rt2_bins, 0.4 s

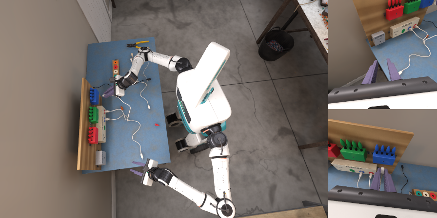R 572 -272 960, 75 -15 -64, -20 -98 0, 12. L 526 214 895, 63 -43 -64, -56 -83 0, 34. Base. Camera 348 300 1949, -10 -34 -94, -95 32 -2

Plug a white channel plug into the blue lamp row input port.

0 139 126 128 128 128 128 255 128 128 128 128 128 128 188 128 128 128
